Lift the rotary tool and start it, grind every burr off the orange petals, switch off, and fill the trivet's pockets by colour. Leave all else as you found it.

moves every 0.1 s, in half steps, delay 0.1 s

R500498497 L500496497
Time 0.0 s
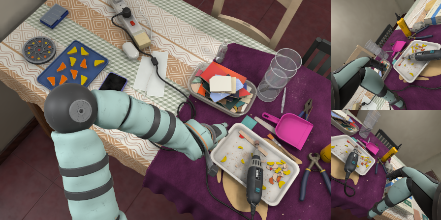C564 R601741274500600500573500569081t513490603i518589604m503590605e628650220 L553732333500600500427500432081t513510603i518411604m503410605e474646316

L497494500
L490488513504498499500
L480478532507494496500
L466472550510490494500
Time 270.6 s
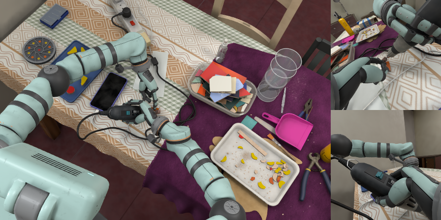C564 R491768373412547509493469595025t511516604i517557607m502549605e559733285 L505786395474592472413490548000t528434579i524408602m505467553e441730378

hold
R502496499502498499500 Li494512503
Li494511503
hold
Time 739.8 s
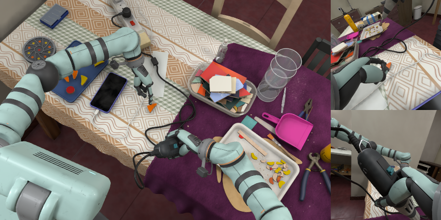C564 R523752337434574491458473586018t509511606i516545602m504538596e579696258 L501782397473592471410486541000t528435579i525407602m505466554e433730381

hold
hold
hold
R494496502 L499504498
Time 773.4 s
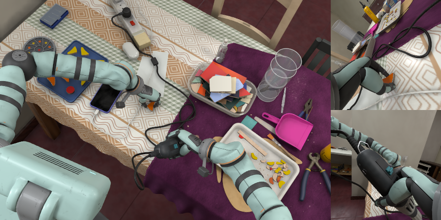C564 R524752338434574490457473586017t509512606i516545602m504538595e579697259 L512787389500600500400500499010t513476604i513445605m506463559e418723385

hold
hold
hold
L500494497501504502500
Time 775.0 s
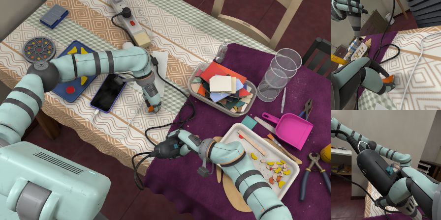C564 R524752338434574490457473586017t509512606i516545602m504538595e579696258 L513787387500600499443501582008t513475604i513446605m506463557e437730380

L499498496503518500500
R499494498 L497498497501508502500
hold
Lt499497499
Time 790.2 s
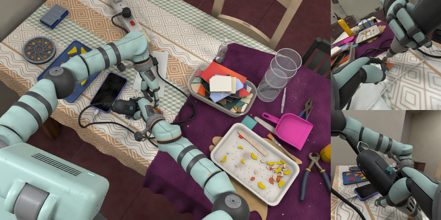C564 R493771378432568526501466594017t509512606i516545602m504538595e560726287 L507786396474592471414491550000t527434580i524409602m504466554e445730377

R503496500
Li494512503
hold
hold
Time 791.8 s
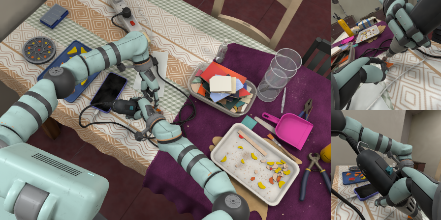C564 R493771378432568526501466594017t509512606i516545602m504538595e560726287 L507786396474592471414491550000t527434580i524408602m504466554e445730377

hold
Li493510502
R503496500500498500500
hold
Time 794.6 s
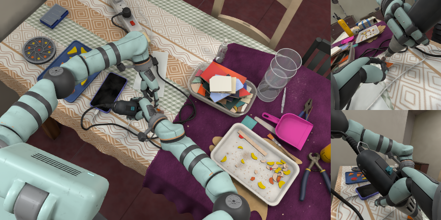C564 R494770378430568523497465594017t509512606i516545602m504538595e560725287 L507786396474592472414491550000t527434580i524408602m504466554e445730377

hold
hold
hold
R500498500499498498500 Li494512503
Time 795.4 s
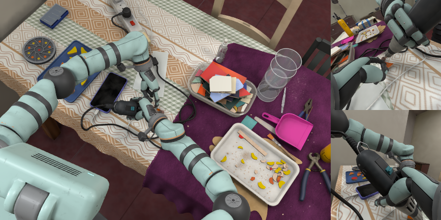C564 R494771378430568522496466594017t509512606i516545602m504538595e560725287 L507786396474592472414491550000t527434580i524408601m504466554e445730377

R502496499 Li493512504
hold
hold
Li494511503
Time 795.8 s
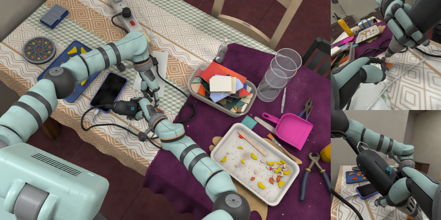C564 R494771378430568522496466594017t509512606i516545602m504538595e560725287 L507786396474592472414491550000t527434580i524408602m504466554e445730377

hold
hold
hold
hold
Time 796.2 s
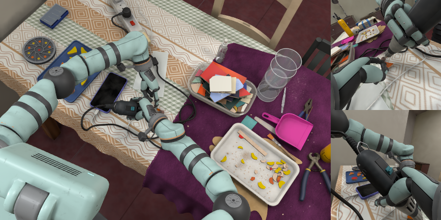C564 R494771378430568522496466594017t509512606i516545602m504538595e560725287 L507786396474592472414491550000t527434580i524408602m504466554e445730377

hold
hold
hold
R503496500 Li493510503
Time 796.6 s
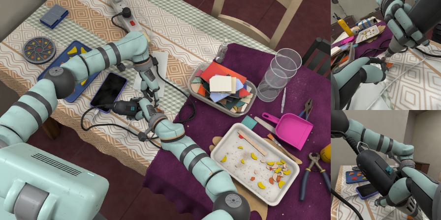C564 R494771378430568522496466594017t509512606i516545602m504538595e560725287 L507786396474592472414491550000t527434580i524408602m504466554e445730377

hold
hold
hold
hold
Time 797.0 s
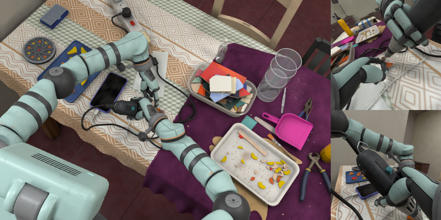C564 R494771378430568522496466594017t509512606i516545602m504538595e560725287 L507786396474592472414491550000t527434580i524408602m504466554e445730377

hold
hold
hold
hold
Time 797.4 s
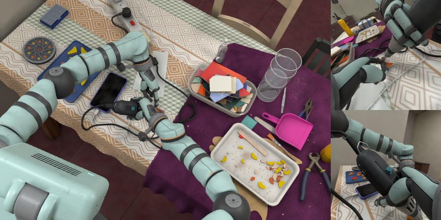C564 R494771378430568522496466594017t509512606i516545602m504538595e560725287 L507786396474592472414491550000t527434580i524407602m504466554e445730377

hold
Li494511503
hold
hold
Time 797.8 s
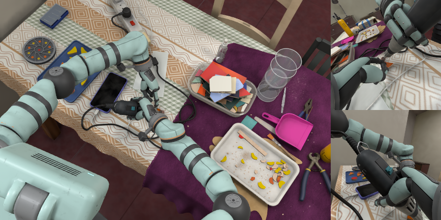C564 R494771378430568522496466594017t509512606i516545602m504538595e560725287 L507786396474592472414491550000t527434580i524407602m504466554e445730377

hold
hold
hold
hold
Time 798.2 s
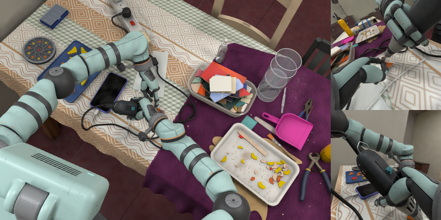C564 R494771378430568522496466594017t509512606i516545602m504538595e560725287 L507786396474592472414491550000t527434580i524408602m504466554e445730377

Li493511503
hold
hold
hold
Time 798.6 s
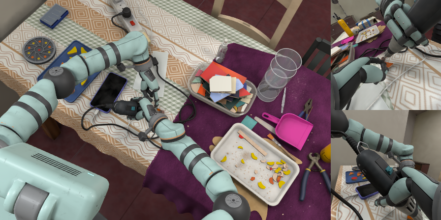C564 R494771378430568522496466594017t509512606i516545602m504538595e560725287 L507786396474592472414491550000t527434580i524408602m504466554e445730377

hold
R503498500
hold
Li494512503
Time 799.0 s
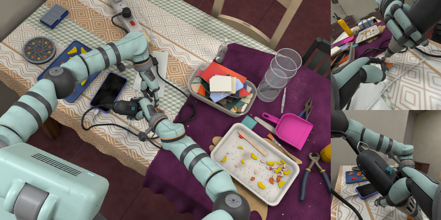C564 R494771378430568522496466594017t509512606i516545602m504538595e560725287 L507786396474592472414491550000t527434580i524408602m504466554e445730377

R500496500
R500496500500498500500
hold
hold
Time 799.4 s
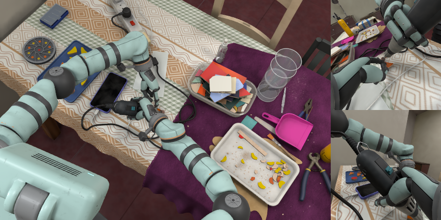C564 R494771378430568522496466594017t509512606i516545602m504538595e560725287 L507786396474592472414491550000t527434580i524408602m504466554e445730377

R502496499
R505494496
R509492492
R519484479499496498500
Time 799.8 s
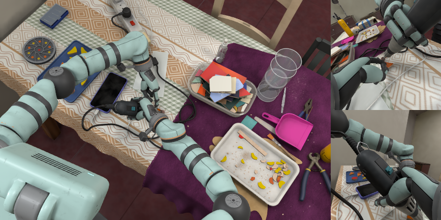C564 R495771378430568522496466594017t509512606i516545602m504538595e560725287 L507786396474592472414491550000t527434580i524408602m504466554e445730377

R529478463499490498500
R543470445496484498500
R551466433495480497500 L495512497
R554462428495478497500e541450449 L493504498
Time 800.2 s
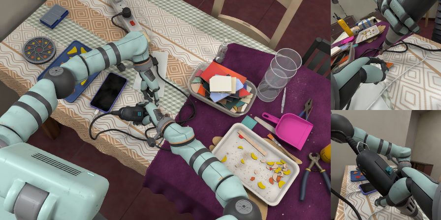C564 R502766368429569515487467593017t509512606i516545602m504538595e569715279 L507786396474592471414491550000t527434580i524408602m504466554e445730377

R554462428493478498500e535454449 L493492498
R556462427493478498500e530450451 L495480497508492506500i494511504
R553460426495478497500e525448450 L499472493510480505500i496508502
R549460427495478497500e519454455 L502474487513464502500i501498500
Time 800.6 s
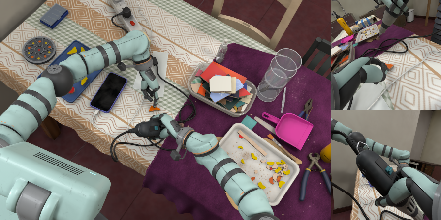C564 R513760354429570503474470592017t509512606i516545602m504538595e575708270 L506785396472592473413488548000t527434580i519417605m504466554e442729378

R544464431495478497500e513462463 L504484483514456498500i505494498
R528478458496486498500e506480479 L502492487509470498500i505492498
R511490485e500494497 Li504493498
Re496496508 Li502495498
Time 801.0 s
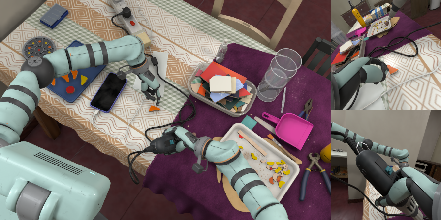C564 R521754341431572492462473588017t509512606i516545602m504538595e579700260 L508781394479594474404484523000t527434580i522413604m504466554e429727382

L500498500500500500500
hold
hold
hold
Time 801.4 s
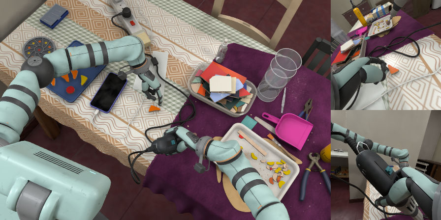C564 R522754341431571492462473588017t509512606i516545602m504538595e578699261 L508781394479594474404484523000t527434580i524408602m504466554e429727382

R499496496 L497498497
R498496494
hold
hold
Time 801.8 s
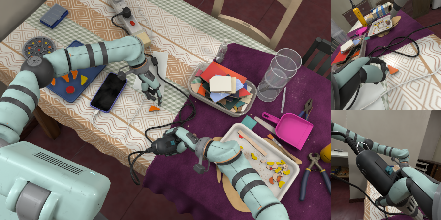C564 R521754340431571491462473588017t509512606i516545602m504538595e578699260 L508781394479594474404484523000t527434580i524408602m504466554e429727382

hold
R505490488499496498500 L502496493507476499500
R513486478499494498500 L507494486514452498500
R510486484 L509492482517446499500
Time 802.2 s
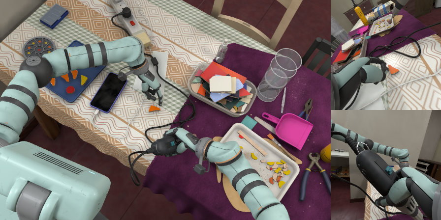C564 R522753339431572490460474588017t509512606i516545602m504538595e579698259 L509781394482595475402484510000t527434580i524408602m504466554e424725384

L509490482519446497500
L510492484519444497500
L510494484516444497500
L511494482516444497500
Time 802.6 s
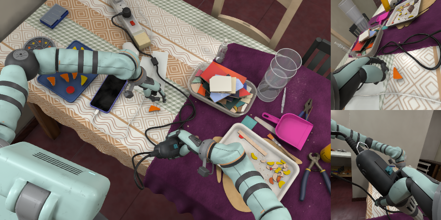C564 R523752337431572489459474587017t509512606i516545602m504538595e579698258 L511780391491598482405486472000t527434580i524408602m504466554e420721385

L510492484517444499500
L511490485517444499500
L513492484516446497500
L510494487513454497500
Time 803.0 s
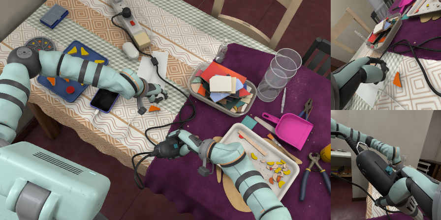C564 R523752337431572489459474587017t509512606i516545602m504538595e579698258 L514779388498600492425493435000t527434580i524408602m504466554e424719385

L507494489512466498500
L502494493507482499500
L499496496
hold
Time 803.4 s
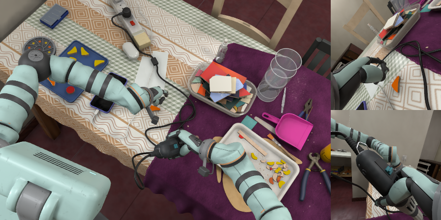C564 R523752337431572489459474587017t509512606i516545602m504538595e579698258 L515779386500600500444500417000t527434580i524408602m504466554e430720384

hold
hold
hold
L499498498
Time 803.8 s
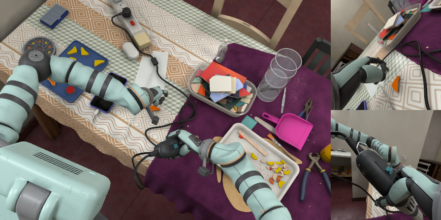C564 R523752337431572489459474587017t509512606i516545602m504538595e579698258 L515779386500600500444500417000t527434580i524408602m504466554e430720384

hold
hold
hold
L504498505500486500500
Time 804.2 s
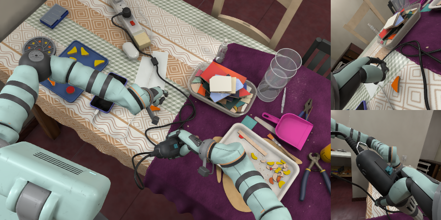C564 R523752337431572489459474587017t509512606i516545602m504538595e579698258 L516779386500600500444500417000t527434580i524408602m504466554e430720384

L510498512500470500500
L516496518500454500500
L520496520500446500500
L518496519501452502500
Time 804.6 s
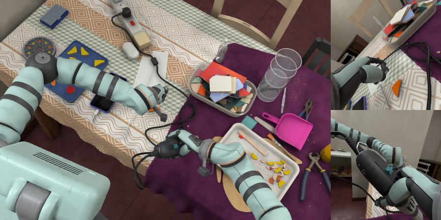C564 R523752337431572489459474587017t509512606i516545602m504538595e579698258 L518779389500600499462500407000t527434580i524408602m504466554e436721382

L513496512501464502500
L505496506500480500500
hold
hold
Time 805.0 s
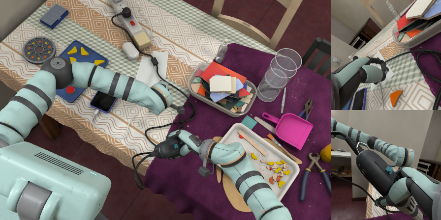C564 R524752337431572489459474587017t509512606i516545602m504538595e579698258 L521779392500600499489499401000t527434580i524408602m504466554e445721379

hold
hold
hold
L496496498500508500500
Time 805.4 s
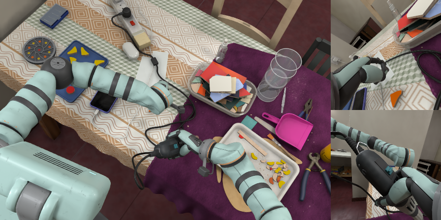C564 R523752337431572489459474587017t509512606i516545602m504538595e579698258 L521779392500600499489499401000t527434580i524408602m504466554e445721379

L493496501497516500500
L488498502492530499500
L485500504487542498500
L483500504487550498500
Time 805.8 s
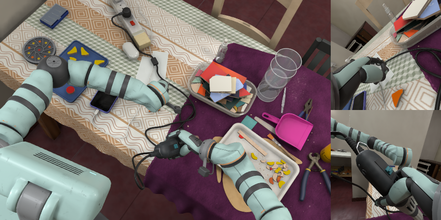C564 R524752337431572489459474587017t509512606i516545602m504538595e579698258 L520780393499600495472495404000t527434580i524408602m504466554e438722382

L483498504487554498500
L483498504486554496500
L483500504485552497500
L484500506486552499500
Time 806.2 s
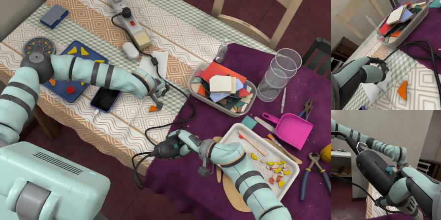C564 R523752337431572489459474587017t509512606i516545602m504538595e579698258 L516780394497599486437487423000t527434580i524408602m504466554e427723384

L484498506487554498500
L483500504487554498500
L484498506487554498500
L485498504487554498500
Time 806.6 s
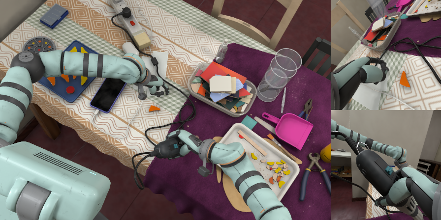C564 R523752337431572489459474587017t509512606i516545602m504538595e579698258 L513781395491597478412482456000t527434580i524408602m504466554e423724384

L484500503486554499500
L484500503486554499500
L486500502487554498500
L486498502487554498500
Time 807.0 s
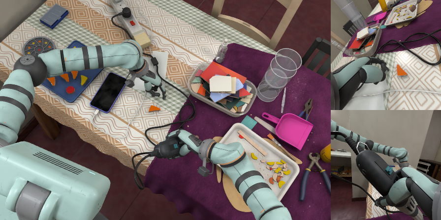C564 R523752338431572489459474587017t509512606i516545602m504538595e579698258 L510781396484595473402481491000t527434580i524408602m504466554e425727383

L486498502487554498500
L486498502487552498500
L487498500489546499500
L490498498493534501500
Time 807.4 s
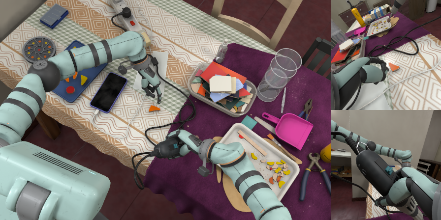C564 R523752338431572489459474587017t509512606i516545602m504538595e579698258 L507782397475593472407484532000t527434580i524408602m504466554e435729380

L492498496497522500500
L493496498499512498500
L496496498
hold
